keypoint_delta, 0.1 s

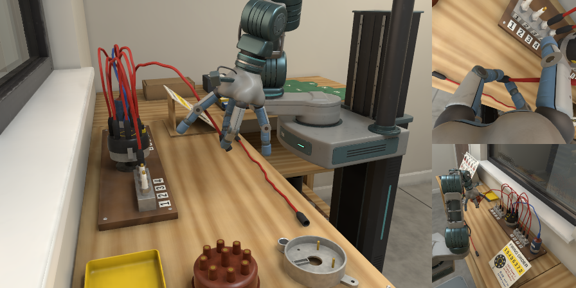R 16 284 765, -30 95 -2, -6 0 100, 9, tips 0 -13 157, 99 0 155, 0 15 157, -97 0 156. Base. Camera 1283, -1 36 93, 100 2 0

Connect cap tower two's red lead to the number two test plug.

R516498501452479509452478491t500514492i500500500m500479488r500500500 B500500500
